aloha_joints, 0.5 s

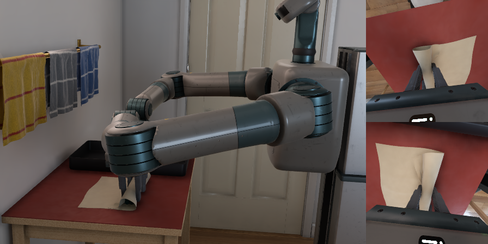R joints 85 25 -95 108 84 -76 -7, 545 -26 16, -1 14 -99, -100 -1 0, 34. L joints 82 32 -92 111 84 -71 -11, 545 50 17, 0 -26 -97, 100 0 0, 33. Torso joints 617. Base. Camera 272 1220 539, 10 -97 -23, -99 -11 3
[1.430, 0.563, -1.614, 1.936, 1.467, -1.246, -0.199, 0.26, 1.477, 0.434, -1.663, 1.877, 1.466, -1.335, -0.128, 0.27, 0.617, 0.000, 0.000, 0.000]

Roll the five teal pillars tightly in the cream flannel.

[1.429, 0.562, -1.614, 1.935, 1.467, -1.245, -0.199, 0.22, 1.475, 0.438, -1.661, 1.882, 1.461, -1.330, -0.127, 0.24, 0.617, 0.000, 0.000, 0.000]
